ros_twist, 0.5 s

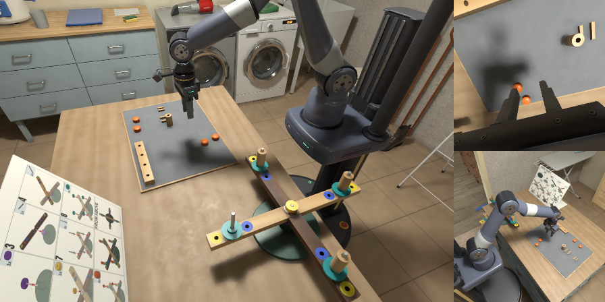R 558 -114 135, 0 1 -100, 9 -100 -1, 38. Base. Camera 696 637 636, -26 -69 -67, -94 34 2

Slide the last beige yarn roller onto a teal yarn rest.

twist: {linear: {x: 0.092, y: -0.182, z: -0.075}, angular: {x: -0.01, y: 0.02, z: 0.03}}
gripper: {position: 0.038}
cmd_vel: {linear: {x: 0.000, y: 0.000}, angular: {z: 0.000}}
